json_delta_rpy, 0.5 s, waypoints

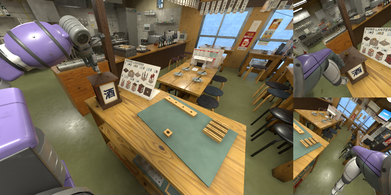R 421 -361 354, 0 0 -100, 100 0 0, 96, tips 15 -12 123, 21 106 124, 4 106 125, -13 107 122. L 357 611 348, 16 0 -99, -23 -97 -3, 36, tips 15 -21 124, 23 -72 126, 7 -72 126, -10 -40 66. Base. Head 40 37. Camera 132 56 556, 61 51 -60, 65 -76 0

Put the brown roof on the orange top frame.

{"done": true}
